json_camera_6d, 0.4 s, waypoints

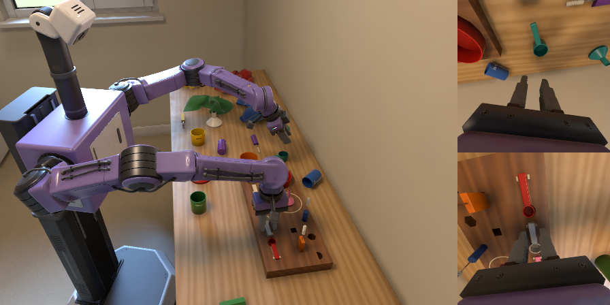R 118 217 998, 1 79 61, -98 12 -14, 26. L 217 -58 1235, 51 59 63, 8 -76 64, 27. Base. Camera 844, 0 -79 -61
{"right": {"position": [0.118, 0.217, 0.998], "rotation": [0.180, 0.595, -0.783, -0.984, 0.120, -0.135], "gripper": 0.026}, "left": {"position": [0.217, -0.058, 1.235], "rotation": [-0.857, 0.273, 0.438, 0.084, -0.763, 0.640], "gripper": 0.027}, "base": [0.000, 0.000, 0.000]}

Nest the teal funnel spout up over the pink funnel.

{"right": {"position": [0.088, 0.227, 0.904], "rotation": [0.605, 0.315, -0.731, -0.775, 0.446, -0.449], "gripper": 0.026}, "left": {"position": [0.231, -0.118, 1.321], "rotation": [-0.856, 0.452, 0.251, -0.159, -0.692, 0.704], "gripper": 0.029}, "base": [0.000, 0.000, 0.000]}
